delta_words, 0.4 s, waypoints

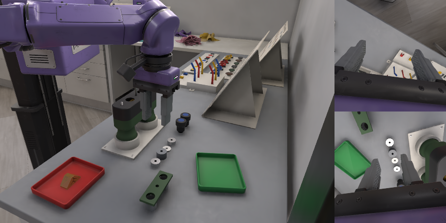R -22 273 505, -1 100 1, -88 -1 48, 42. L -100 155 1022, 0 100 0, 10 0 99, 94. Base. Camera 1269, 1 46 89, 100 -2 0

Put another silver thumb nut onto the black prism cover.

R left 2 down 131 near 4 tipnear 1 ccw 5 L right 0 B500500500
